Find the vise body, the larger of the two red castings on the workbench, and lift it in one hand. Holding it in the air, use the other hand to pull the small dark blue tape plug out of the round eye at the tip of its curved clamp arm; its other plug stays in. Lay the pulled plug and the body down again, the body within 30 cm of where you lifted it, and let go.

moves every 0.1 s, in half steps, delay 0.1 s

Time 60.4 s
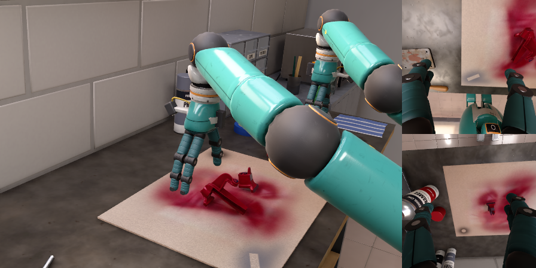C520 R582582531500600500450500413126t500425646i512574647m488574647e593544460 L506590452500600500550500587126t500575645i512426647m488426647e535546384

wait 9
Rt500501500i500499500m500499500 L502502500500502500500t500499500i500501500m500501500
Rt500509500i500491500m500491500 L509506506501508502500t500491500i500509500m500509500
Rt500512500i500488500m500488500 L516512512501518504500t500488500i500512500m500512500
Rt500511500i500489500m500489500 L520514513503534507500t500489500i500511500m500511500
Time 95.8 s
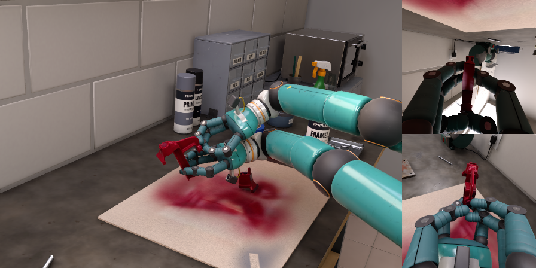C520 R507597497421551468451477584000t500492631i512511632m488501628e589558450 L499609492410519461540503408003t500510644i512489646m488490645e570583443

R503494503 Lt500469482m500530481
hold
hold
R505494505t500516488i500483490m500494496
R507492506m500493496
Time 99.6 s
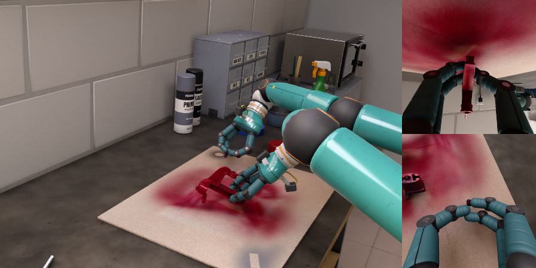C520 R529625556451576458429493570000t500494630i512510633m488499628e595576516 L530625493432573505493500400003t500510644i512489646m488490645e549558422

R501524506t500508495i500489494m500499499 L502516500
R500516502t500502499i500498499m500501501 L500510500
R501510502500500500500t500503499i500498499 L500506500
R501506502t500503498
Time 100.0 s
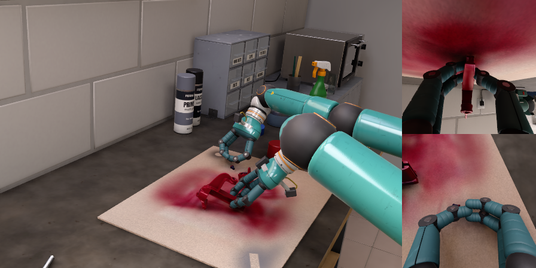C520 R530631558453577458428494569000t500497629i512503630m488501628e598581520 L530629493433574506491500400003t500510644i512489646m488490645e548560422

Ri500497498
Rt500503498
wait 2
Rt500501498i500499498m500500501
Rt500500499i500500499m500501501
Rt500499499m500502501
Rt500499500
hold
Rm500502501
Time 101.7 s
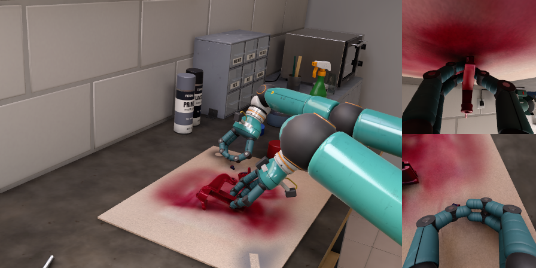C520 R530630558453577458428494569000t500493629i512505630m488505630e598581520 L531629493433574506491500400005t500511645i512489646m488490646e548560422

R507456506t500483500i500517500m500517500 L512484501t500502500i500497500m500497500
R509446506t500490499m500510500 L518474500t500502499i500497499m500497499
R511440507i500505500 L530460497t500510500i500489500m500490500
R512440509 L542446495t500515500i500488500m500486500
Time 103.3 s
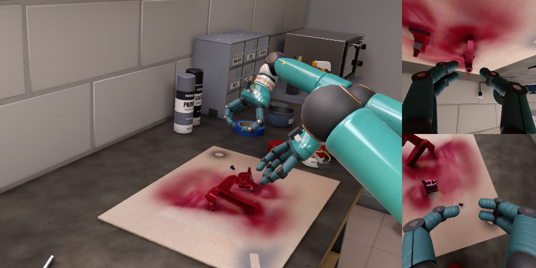C520 R534607562453577458428494569030t500476629i512523631m488523630e605571527 L546609492433574506491500400037t500528645i512474646m488474646e555547422

hold
hold
hold
hold
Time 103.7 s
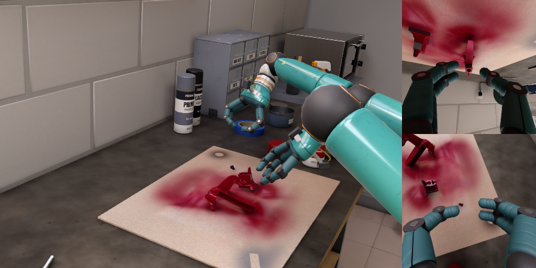C520 R534607562453577458428494569030t500476629i512523631m488523630e605571527 L546609492433574506491500400037t500528645i512474646m488474646e555548422

done
